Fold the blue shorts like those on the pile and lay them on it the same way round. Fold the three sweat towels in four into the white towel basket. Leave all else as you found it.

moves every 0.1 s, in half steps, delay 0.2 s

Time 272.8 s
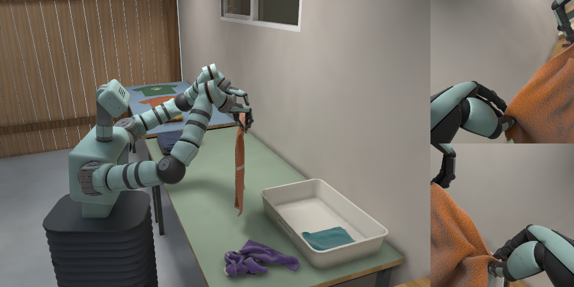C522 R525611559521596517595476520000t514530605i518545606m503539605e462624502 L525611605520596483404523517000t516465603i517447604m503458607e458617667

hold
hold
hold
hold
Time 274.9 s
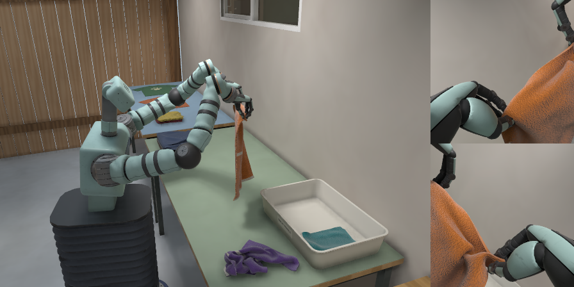C522 R528611600517596520591476535000t515530605i518545606m503539605e474624534 L521612646523596486403523502000t516465603i518447604m503458607e444617697

B502536551
B502526537
B501515521
hold
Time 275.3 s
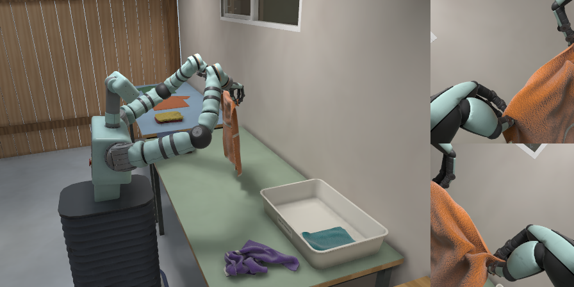C522 R521611648514596523583476551000t515530605i518545606m503539604e482624572 L506612692525596489404523484000t516465603i518447604m503458607e423617726

hold
hold
hold
hold
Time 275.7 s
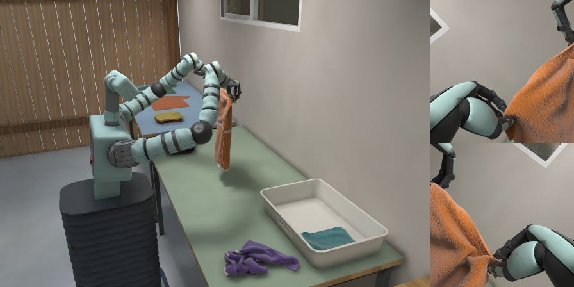C522 R520611656513596524581476554000t515530605i518545606m503539604e482624579 L503611699525596491405523480000t516465603i518447604m503458607e418616731

hold
hold
hold
hold
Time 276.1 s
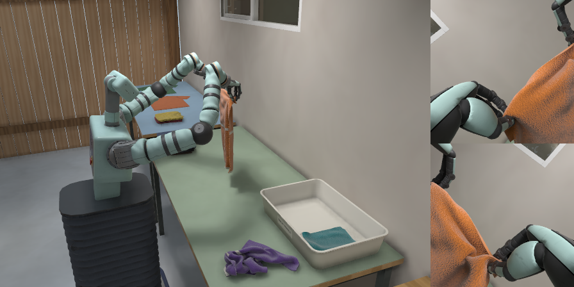C522 R520611657513596524581476554000t515530605i518545606m503539604e482624580 L503611700525596491405523480000t516465603i518447604m503458607e418617732

hold
hold
hold
hold
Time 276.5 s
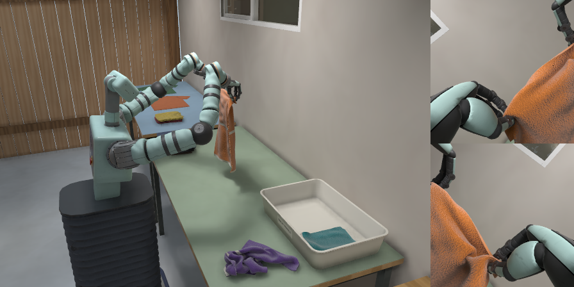C522 R520611656513596524581476554000t515530605i518545606m503539604e482624580 L503611699525596491405523480000t516465603i518447604m503458607e418617731

hold
hold
hold
hold
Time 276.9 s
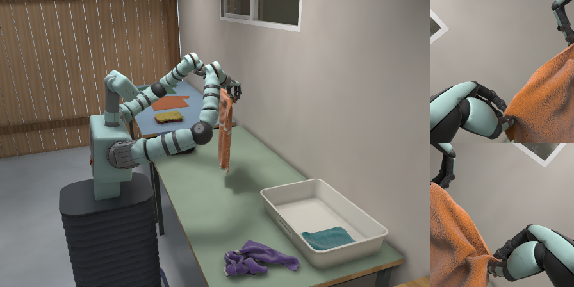C522 R520611656513596524581476554000t515530605i518545606m503539604e482624580 L503611699525596491405523480000t516465603i518447604m503458607e418617731

hold
hold
hold
hold
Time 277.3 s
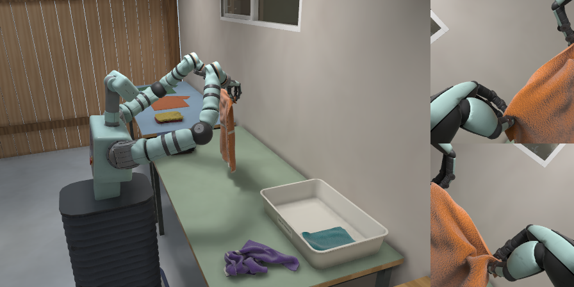C522 R520611656513596524581476554000t515530605i518545606m503539604e482624580 L503611699525596491405523480000t516465603i518447604m503458607e418617731

hold
hold
hold
hold
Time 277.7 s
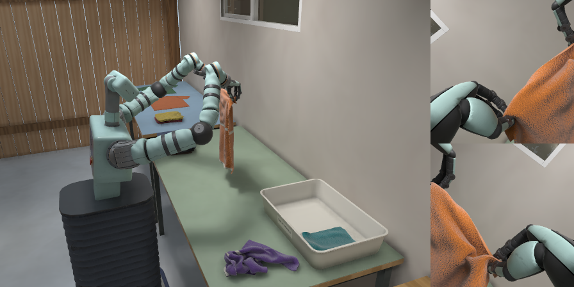C522 R520611656513596524581476554000t515530605i518545606m503539604e482624580 L503611699525596491405523480000t516465603i518447604m503458607e418617731

hold
hold
hold
hold
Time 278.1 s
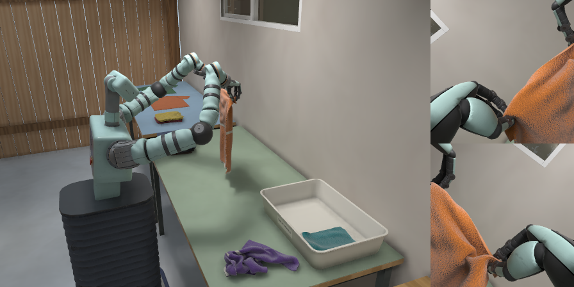C522 R520611656513596524581476554000t515530605i518545606m503539604e482624580 L503611699525596491405523480000t516465603i518447604m503458607e418617731

hold
hold
hold
hold
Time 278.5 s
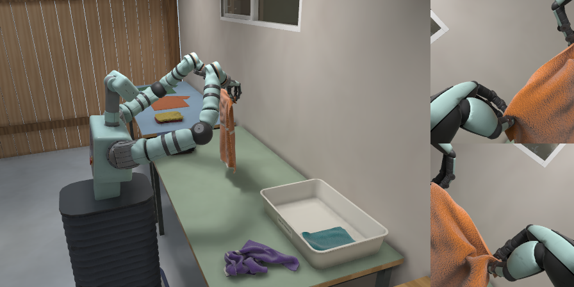C522 R520611656513596524581476554000t515530605i518545606m503539604e482624580 L503611699525596491405523480000t516465603i518447604m503458607e418617731

hold
hold
hold
hold
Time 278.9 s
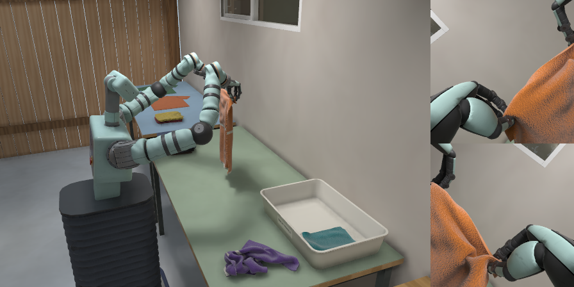C522 R520611656513596524581476554000t515530605i518545606m503539604e482624580 L503611699525596491405523480000t516465603i518447604m503458607e418617731

hold
hold
hold
hold
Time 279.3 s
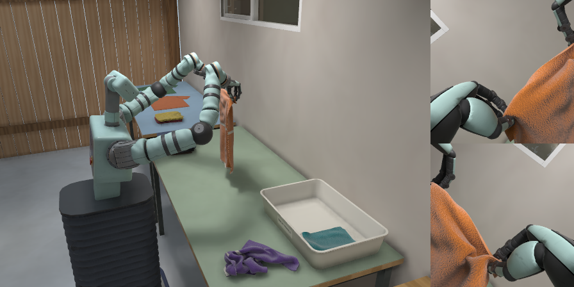C522 R520611656513596524581476554000t515530605i518545606m503539604e482624580 L503611699525596491405523480000t516465603i518447604m503458607e418617731

hold
hold
hold
hold
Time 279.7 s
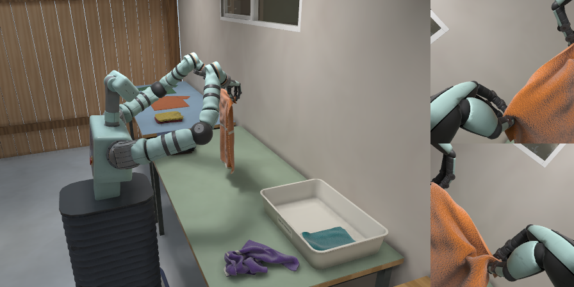C522 R520611656513596524581476554000t515530605i518545606m503539604e482624580 L503611699525596491405523480000t516465603i518447604m503458607e418617731

hold
hold
hold
hold
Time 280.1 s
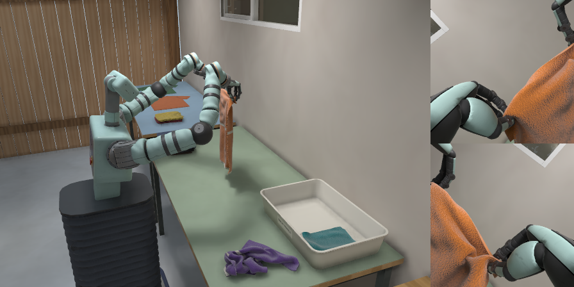C522 R520611656513596524581476554000t515530605i518545606m503539604e482624580 L503611699525596491405523480000t516465603i518447604m503458607e418617731

hold
hold
hold
hold
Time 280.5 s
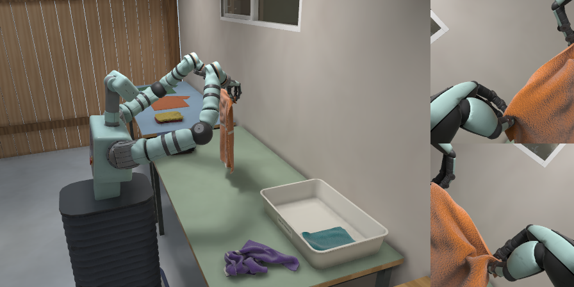C522 R520611656513596524581476554000t515530605i518545606m503539604e482624580 L503611699525596491405523480000t516465603i518447604m503458607e418617731

hold
hold
hold
hold
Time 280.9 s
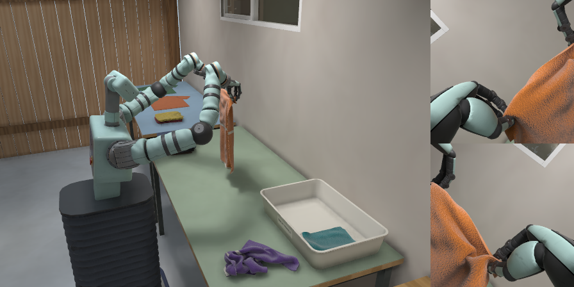C522 R520611656513596524581476554000t515530605i518545606m503539604e482624580 L503611699525596491405523480000t516465603i518447604m503458607e418617731

hold
hold
hold
hold
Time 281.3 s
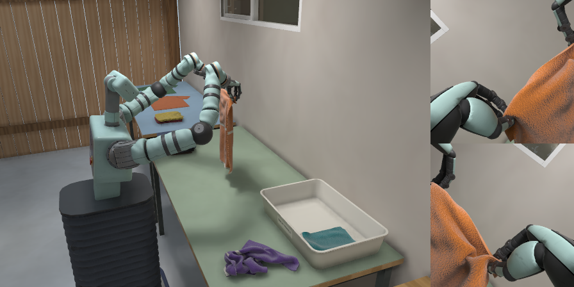C522 R520611656513596524581476554000t515530605i518545606m503539604e482624580 L503611699525596491405523480000t516465603i518447604m503458607e418617731

hold
hold
hold
hold
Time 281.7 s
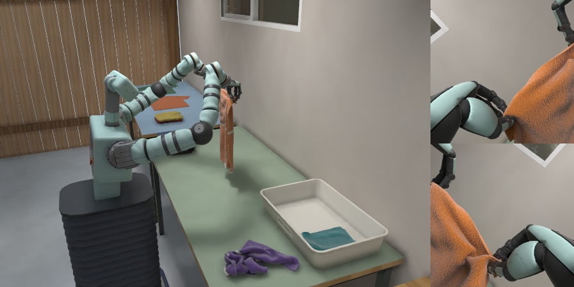C522 R520611656513596524581476554000t515530605i518545606m503539604e482624580 L503611699525596491405523480000t516465603i518447604m503458607e418617731

hold
hold
hold
hold
